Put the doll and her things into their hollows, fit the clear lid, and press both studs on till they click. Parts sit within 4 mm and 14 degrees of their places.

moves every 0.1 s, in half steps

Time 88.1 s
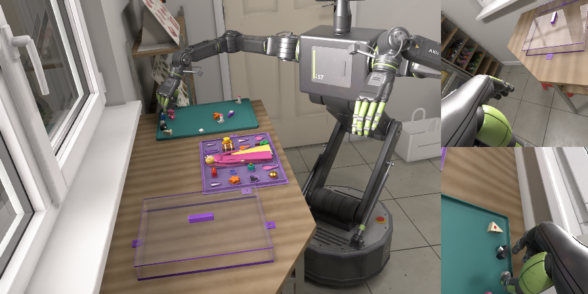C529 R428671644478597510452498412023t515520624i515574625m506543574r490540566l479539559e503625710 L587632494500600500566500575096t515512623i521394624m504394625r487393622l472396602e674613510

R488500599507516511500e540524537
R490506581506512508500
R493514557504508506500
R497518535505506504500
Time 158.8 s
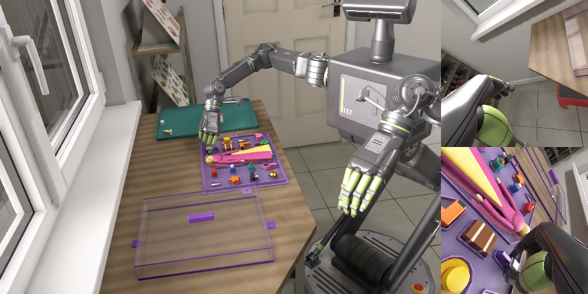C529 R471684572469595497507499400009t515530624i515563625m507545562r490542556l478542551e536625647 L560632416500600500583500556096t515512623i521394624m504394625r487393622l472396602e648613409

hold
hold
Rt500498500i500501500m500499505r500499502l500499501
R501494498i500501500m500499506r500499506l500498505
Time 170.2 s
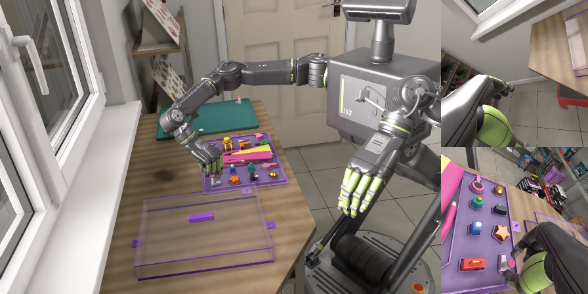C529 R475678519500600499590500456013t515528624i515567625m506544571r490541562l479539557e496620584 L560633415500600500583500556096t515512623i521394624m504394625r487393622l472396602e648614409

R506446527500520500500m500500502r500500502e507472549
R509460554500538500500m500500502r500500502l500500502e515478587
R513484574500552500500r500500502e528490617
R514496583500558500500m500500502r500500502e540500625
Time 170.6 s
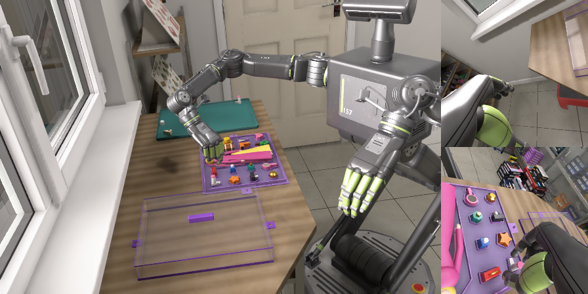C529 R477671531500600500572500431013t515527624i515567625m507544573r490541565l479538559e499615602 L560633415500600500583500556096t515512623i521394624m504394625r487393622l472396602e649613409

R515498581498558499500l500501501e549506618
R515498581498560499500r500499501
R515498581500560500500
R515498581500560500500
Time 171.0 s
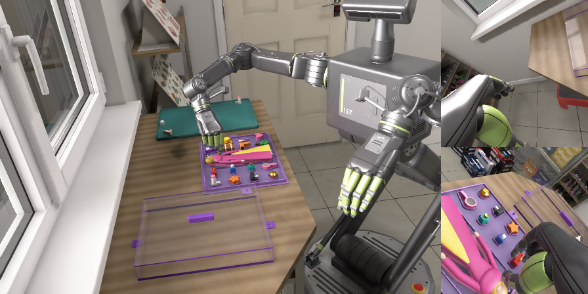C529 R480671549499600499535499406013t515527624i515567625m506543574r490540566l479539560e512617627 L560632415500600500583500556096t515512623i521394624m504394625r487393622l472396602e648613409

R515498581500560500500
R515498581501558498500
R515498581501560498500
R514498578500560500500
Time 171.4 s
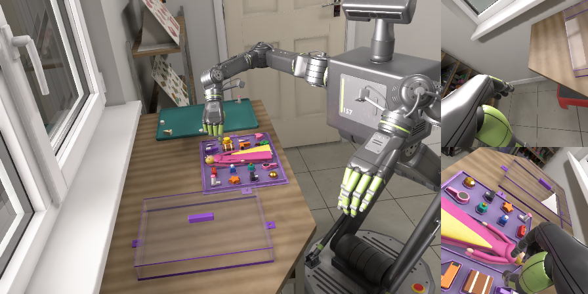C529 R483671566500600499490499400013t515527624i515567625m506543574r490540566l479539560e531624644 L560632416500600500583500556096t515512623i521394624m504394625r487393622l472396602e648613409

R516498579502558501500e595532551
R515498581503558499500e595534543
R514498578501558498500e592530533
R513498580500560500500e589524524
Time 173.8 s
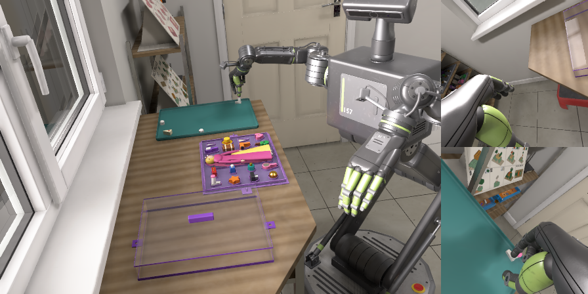C529 R502672672499600499466501594013t515527624i515567625m506543574r490540566l479539560e588634655 L560632416500600500583500556096t515512623i521394624m504394625r487393622l472396602e648613409

R509500566501552498500
R507504553500542500500
R506508538502530501500
R503512522503518499500
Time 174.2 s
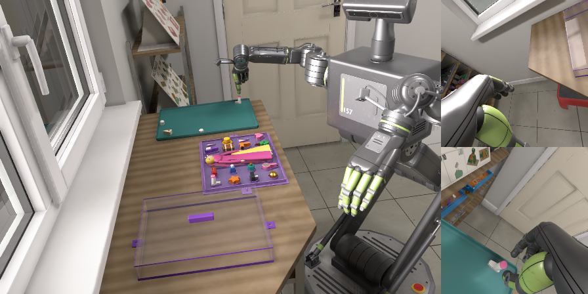C529 R503673683499600499494501600013t515527624i515567625m506543574r490540566l479539560e583635656 L560632416500600500583500556096t515512623i521394624m504394625r487393622l472396602e648613409

R501512511503508499500
R499508502500502500500
hold
hold
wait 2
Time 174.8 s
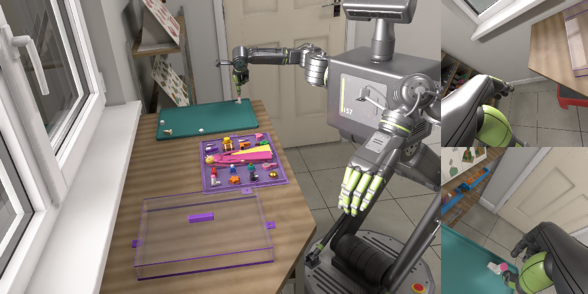C529 R503675684499600499496501600013t515527624i515567625m506543574r490540566l479539560e582635656 L560632416500600500583500556096t515512623i521394624m504394625r487393622l472396602e648613409

hold
R499496496
R498496493
hold
R499498497
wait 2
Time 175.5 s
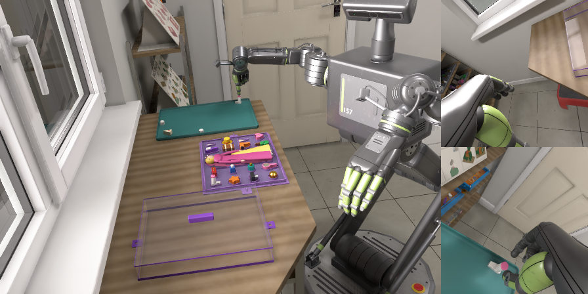C529 R503675683499600499496501600013t515527624i515567625m506543574r490540566l479539560e582635656 L560632416500600500583500556096t515512623i521394624m504394625r487393622l472396602e648613409

R500508500
R500522500
R500530500
R501532498t500502500i500497500
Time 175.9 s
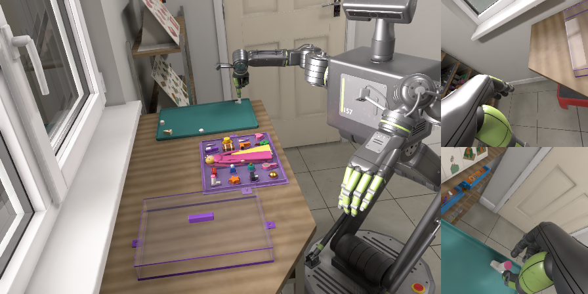C529 R503679684499600499496501600013t515527624i515567625m506543574r490540566l479539560e582636656 L560632416500600500583500556096t515512623i521394624m504394625r487393622l472396602e648613409

R501524498m500500499
R501514498t500501500i500498500m499500500
Rt500503500i500495500
R499500497m500500501
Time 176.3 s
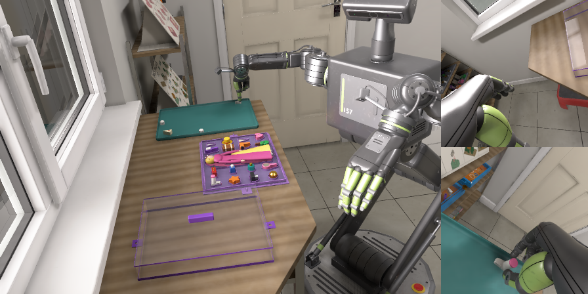C529 R504683684499600499496501600009t515529624i515564625m506543574r490540566l479539560e582637656 L560632416500600500583500556096t515512623i521394624m504394625r487393622l472396602e648613409

Rt500503500i501495500
Rt500503500i501495500
Ri501495500
Rt500499500i500499499
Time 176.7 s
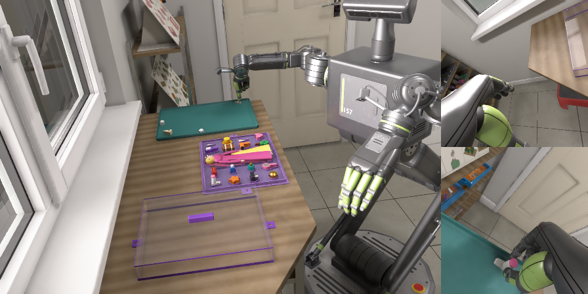C529 R503683684499600499496501600004t515532624i516558626m506543575r490540566l479539560e582637656 L560632416500600500583500556096t515512623i521394624m504394625r487393622l472396602e648613409

Rt500504499i500496498m500500499r500500499l500500499
Rt501509498i501492497m500500497r500500497l501500497
Rt501512497i501490497
Rm500500497r500500497l501501497
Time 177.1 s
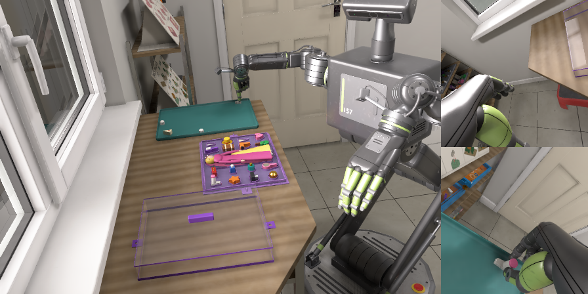C529 R503683684499600499496501600003t515533624i516557625m506544572r490540564l479539557e582637656 L560632416500600500583500556096t515512623i521394624m504394625r487393622l472396602e648613409

R499486497t501511497i502489497m500500497r500500497l501500497
R499472497m500500497r500500497l500500498
R499450496502498501500m500500497r500500497l500500498
R498430493502494501500m500500497r500500497l500500498e495486503
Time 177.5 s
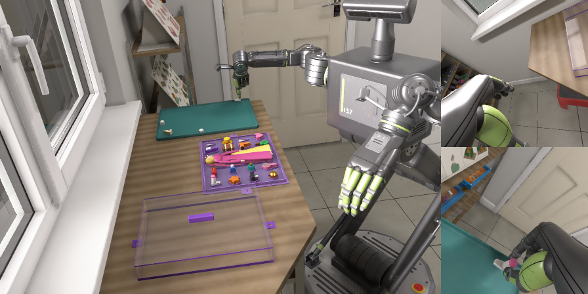C529 R503676683499600499495501600003t515533624i516557626m506544568r490540560l479540554e582634656 L560632416500600500583500556096t515512623i521394624m504394625r487393622l472396602e648613409

R492438474500478500500e502492501
R483462450500456500500m500500497r500501498l500501498e515498499
R479482438501444498500e520500498
R478494434500440500500m500500497
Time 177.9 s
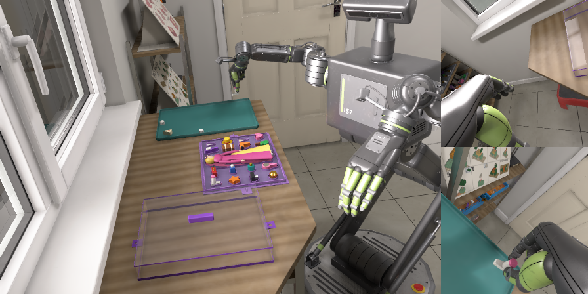C529 R500668675499600500468500595003t515533624i516557626m506544565r491540557l479540552e585634656 L560632416500600500583500556096t515512623i521394624m504394625r487393622l472396602e648613409

R478498434500438500500r499501499l500501499
R478500434500438500500
R476498433498440499500m500501499r499501499l500501499e511508498
R478498434498440499500e505510497
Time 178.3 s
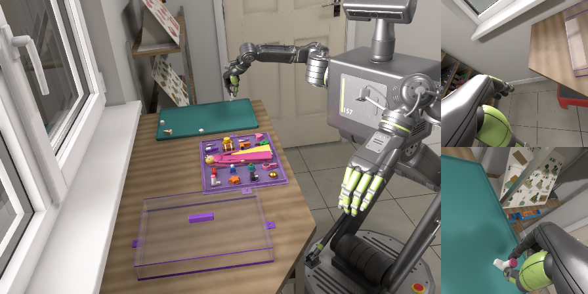C529 R496668660500600500429500570003t515533624i516557626m507544564r490541556l478542551e588635655 L560632416500600500583500556096t515512623i521394624m504394625r487393622l472396602e648613409

R477498435500440500500e503506499
R476498433499438502500t502511497r500502499e498504499
R476498433497438501500e489500501
R477500435498440499500e487504502
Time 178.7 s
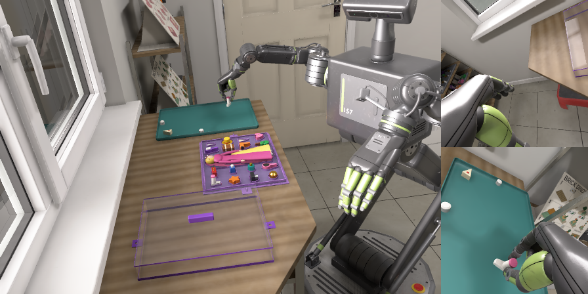C529 R491668646499600499405499531003t515533624i516557626m507545563r490543556l478542551e588635655 L560632416500600500583500556096t515512623i521394624m504394625r487393622l472396602e648613409

R477498435500440500500e476500502
R477498435500440500500e472502503
R477498435500440500500e465502503
R477498435500440500500e459500503
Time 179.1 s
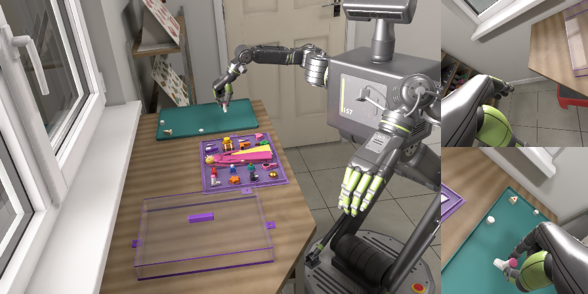C529 R486668633500600500401500487003t515533624i516557626m507545563r490543555l478542551e581636656 L560632416500600500583500556096t515512623i521394624m504394625r487393622l472396602e648613409

R478500434499438502500e453498501
R478500434500438500500e448504499
R477498435500440500500
R477498435498440499500
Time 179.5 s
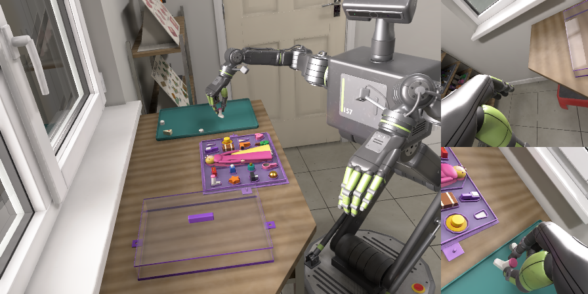C529 R481668619499600500417499444003t515533624i516557626m507545563r490543555l478542551e570635656 L560632416500600500583500556096t515512623i521394624m504394625r487393622l472396602e648613409

R478498434500438500500
R478498434500438500500
R477498435500440500500
R477498435500440500500
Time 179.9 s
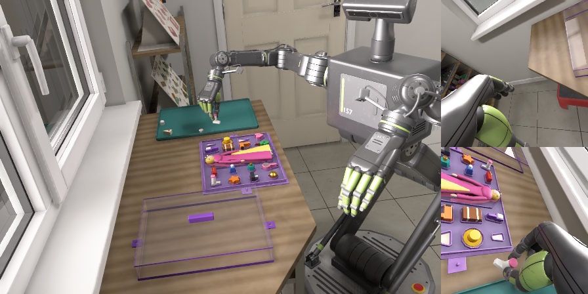C529 R476668605500600499451499413003t515533624i516557626m507545563r490543555l478542551e554632654 L560632416500600500583500556096t515512623i521394624m504394625r487393622l472396602e648613409

R477500435499440502500
R479500436499442502500
R482506441500446500500
R486518449500452500500
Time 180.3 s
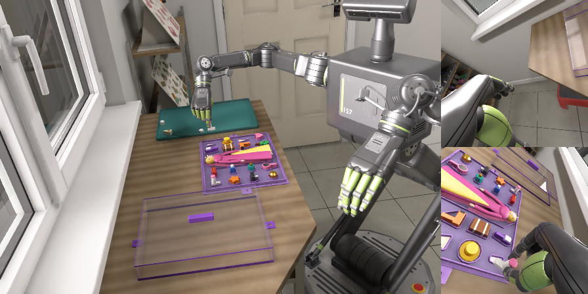C529 R471669591499600499493499400003t515533624i516557626m507545563r490543555l478542551e537626647 L560632416500600500583500556096t515512623i521394624m504394625r487393622l472396602e648613409

R490532467500468500500
R496542486500486500500
R501538496
R502522501
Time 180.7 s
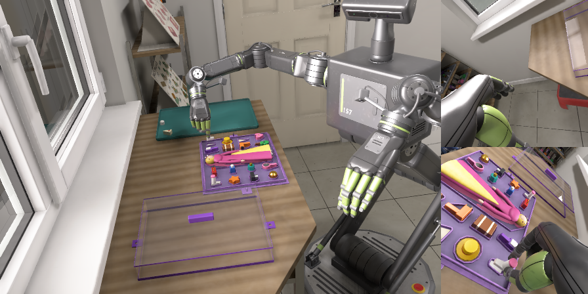C529 R469677586500600499508499400003t515533624i516557626m507545563r490543555l478542551e530624644 L560632416500600500583500556096t515512623i521394624m504394625r487393622l472396602e648613409

R502508501
hold
hold
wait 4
R503500499500504500500
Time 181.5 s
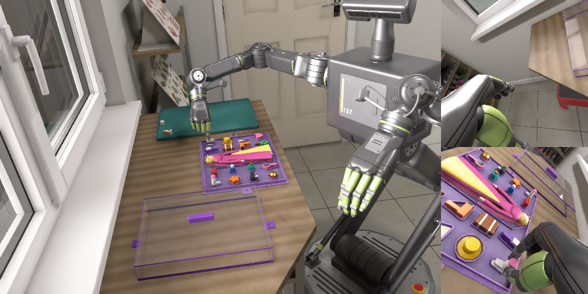C529 R469678586500600499508499400003t515533624i516557626m507545563r490543555l478542551e531624644 L560632416500600500583500556096t515512623i521394624m504394625r487393622l472396602e648613409

R501506496500506500500
R501510496500504500500
R501510498500502500500
R500510500500502500500
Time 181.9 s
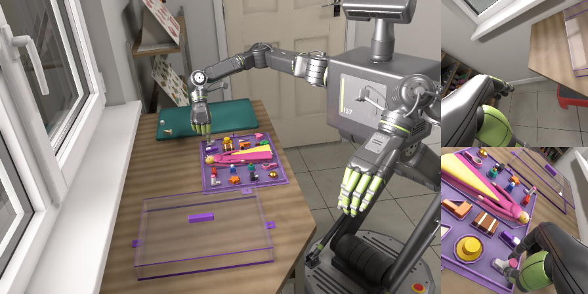C529 R470680586500600499505499400003t515533624i516557626m507545563r490543555l478542551e531624644 L560632416500600500583500556096t515512623i521394624m504394625r487393622l472396602e648613409

R500508500t501508497i501492497
Rt500503499i500497499
Rt500499500i500501500
R503498499t500497500i500503500
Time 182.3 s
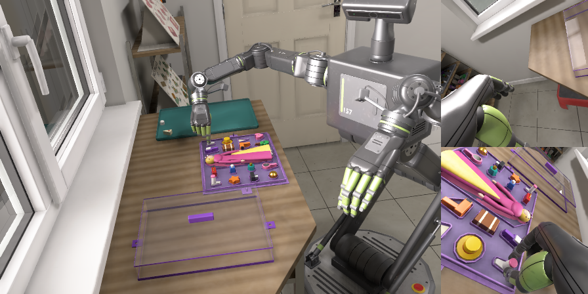C529 R469682586500600499504499400005t515532624i516558626m507545563r490543555l478542551e531624644 L560632416500600500583500556096t515512623i521394624m504394625r487393622l472396602e648613409

Rt500495500i500505500
Rt500495500i499507499m500498503r500498504l500498504
Rt500499500i499505500m500498505l500499503
Rm500499507r500498507l501498506
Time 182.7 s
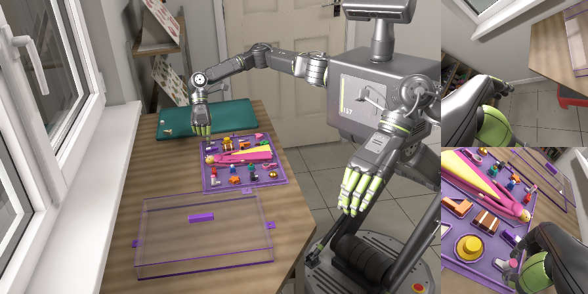C529 R470682586500600499504499400012t515527624i516564625m507543566r490541559l478540553e531624644 L560632416500600500583500556096t515512623i521394624m504394625r487393622l472396602e648613409

R500496500r500500504l501500503
R500484500r500500502l500500503
R500468500500502500500m500500502r500500502l500500502
R497452501500510500500m500500502
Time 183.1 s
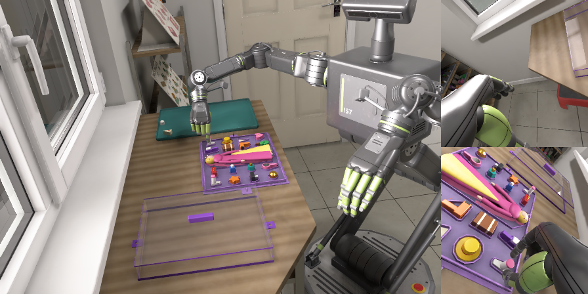C529 R469678586500600499503499400011t515528624i515565626m507543571r490541563l478540557e531624644 L560632416500600500583500556096t515512623i521394624m504394625r487393622l472396602e648613409

R494448506501520498500m500500502r500500502
R485462514499536496500m500500502r500500502l501500501e516510508
R477482518499552496500t500497500i500503499m500500502e520514511
R472496520499560496500r500499501e525510515
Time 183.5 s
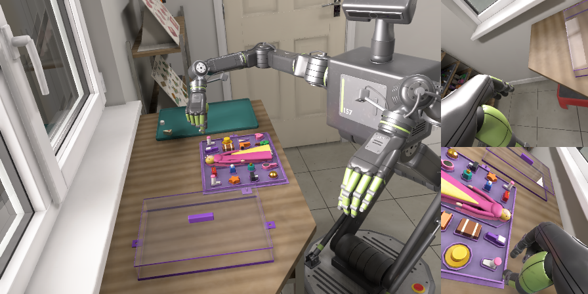C529 R466671589502600498477499403011t515528624i515566625m507543573r490541565l479540559e534626646 L560632416500600500583500556096t515512623i521394624m504394625r487393622l472396602e648613409

R472498520497560495500i500503500l500499501e521508511
R474498521497560495500
R474498521497562497500
R474498521497562497500
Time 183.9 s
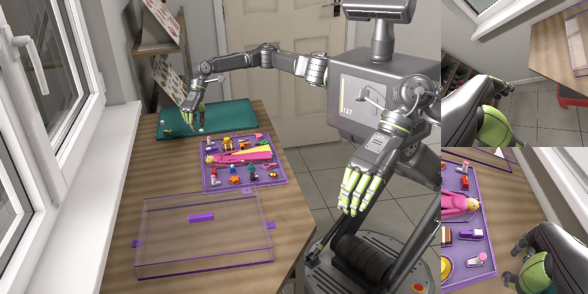C529 R460671593505600494437499423015t515526624i515569625m507543574r490540566l479539560e539627649 L560632416500600500583500556096t515512623i521394624m504394625r487393622l472396602e648613409

R474498521495560496500
R474498521495560496500
R474498521495562496500
R474498521496562499500e506504502
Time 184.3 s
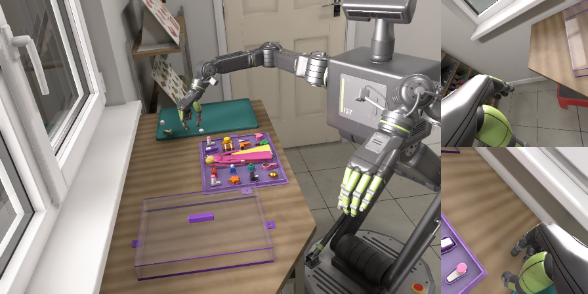C529 R454671598504599488409499459015t515526624i515569625m507543574r490540566l479539560e541626650 L560632416500600500583500556096t515512623i521394624m504394625r487393622l472396602e648613409

R476498521496562499500
R474498521494562500500
R475498519494562500500
R475498519494562500500
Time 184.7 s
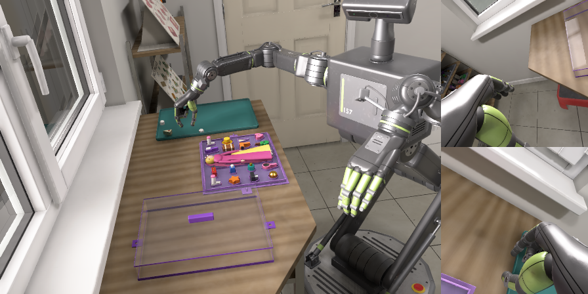C529 R448671603499599483400499503015t515526624i515569625m507543574r490540566l479539560e540626649 L560632416500600500583500556096t515512623i521394624m504394625r487393622l472396602e648613409

R476498521496560501500
R476498521496562501500
R475498519495562503500
R475498519495562503500
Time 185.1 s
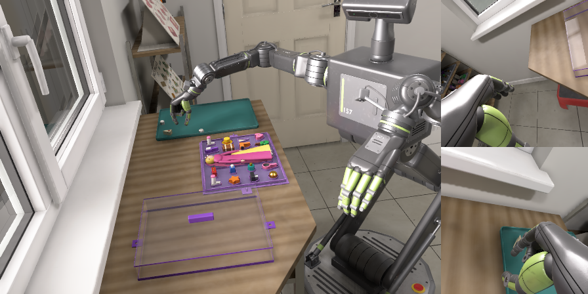C529 R442671607490598481412500547015t515526624i515569625m507543574r490540566l479539560e534624646 L560632416500600500583500556096t515512623i521394624m504394625r487393622l472396602e648613409

R477498520497560503500
R477496520496562505500
R477496520496562505500
R477498518496560505500
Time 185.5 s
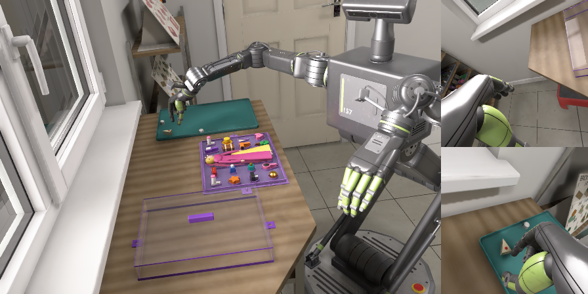C529 R437671612480597485442501582015t515526624i515569625m507543574r490540566l479539560e526622641 L560632416500600500583500556096t515512623i521394624m504394625r487393622l472396602e648613409

R475498517498560506500
R475498519499562504500e451486452
R475498517499560504500e451484445
R478498516500556506500e451484444
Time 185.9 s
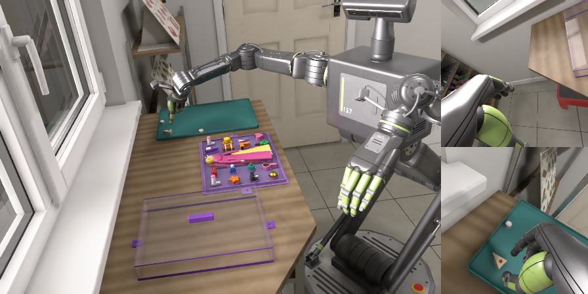C529 R431671616472596494484502599015t515526624i515569625m507543574r490540566l479539560e515619631 L560632416500600500583500556096t515512623i521394624m504394625r487393622l472396602e649613409

R480498514500552506500e460492449
R484504511501542504500
R489514509501530503500
R494516506501518503500
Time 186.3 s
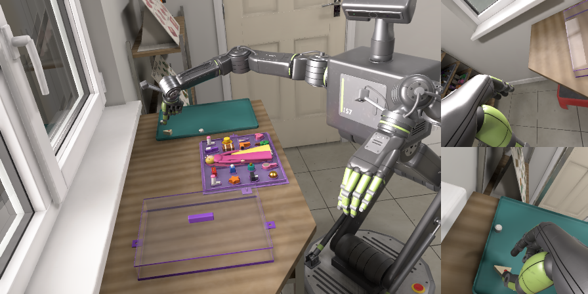C529 R426673619469595504516501599015t515526624i515569625m507543574r490540566l479539560e508619621 L560632415500600500583500556096t515512623i521394624m504394625r487393622l472396602e648613409

R499514502500508500500
R502508501500502500500
hold
hold
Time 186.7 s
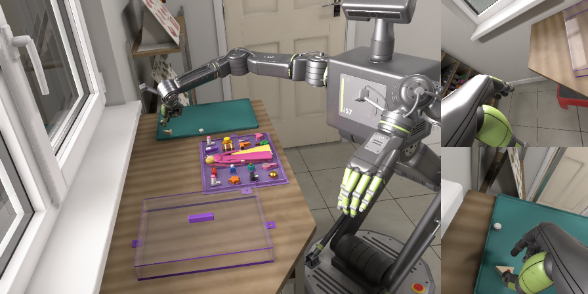C529 R426676620469595505520501598015t515526624i515569625m507543574r490540566l479539560e507620619 L560632416500600500583500556096t515512623i521394624m504394625r487393622l472396602e648613409

hold
R502514501
R502530501
R502538501
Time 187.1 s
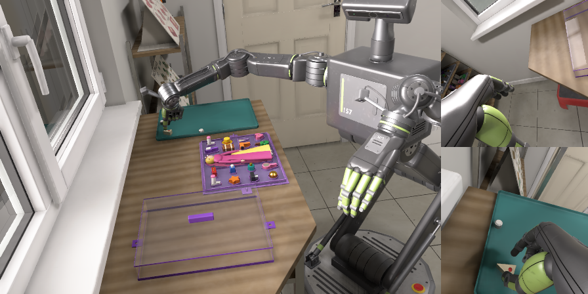C529 R426680620469595505520501598015t515526624i515569625m507543574r490540566l479539560e506621619 L560632416500600500583500556096t515512623i521394624m504394625r487393622l472396602e648613409

R504538499i500499500
R504528499t500505499i500495499l500500499
R502514501t500504500i500496500l501500500
Ri500496500
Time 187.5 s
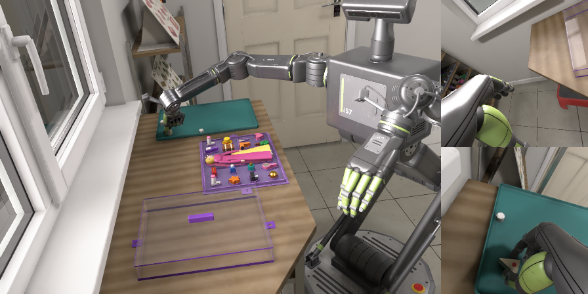C529 R426686620469595505520501598010t515529624i515565625m507543574r490540566l479539560e506623618 L560632416500600500583500556096t515512623i521394624m504394625r487393622l472396602e648613409

R503498499t500502501i500497501
Rt500503500i500496500
Rt500504500i500495500
Rt500504500i501494500
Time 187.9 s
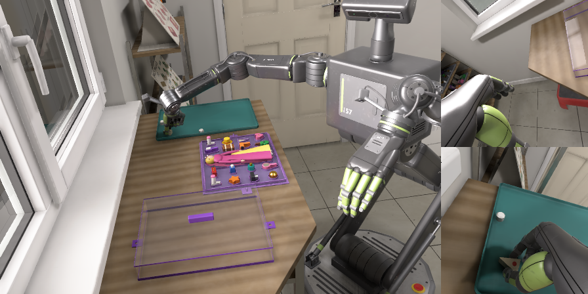C529 R426686620469595505520501598006t515531624i515561626m507543574r490540566l479539560e506623618 L560632416500600500583500556096t515512623i521394624m504394625r487393622l472396602e648613409

Rt500501500i500498500
Rt500505499i501495498m499501499r500500499l500501499
R502498501t500509497i501491496m500500497r500500497l500500497
Rt501510497i502490497
